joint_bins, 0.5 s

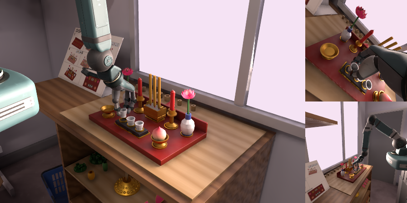R joints 10 44 131 -28 2, 488 -61 87, -6 4 -100, 97 -21 -7, 20, tips 15 28 125, 24 62 126, 6 63 125. Torso joints 828. Base. Camera -196 -553 509, 80 43 -42, 48 -88 1

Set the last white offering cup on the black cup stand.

127 133 126 125 129 14 128 128 128 128 128 128 128 128 128 128 128 128 128
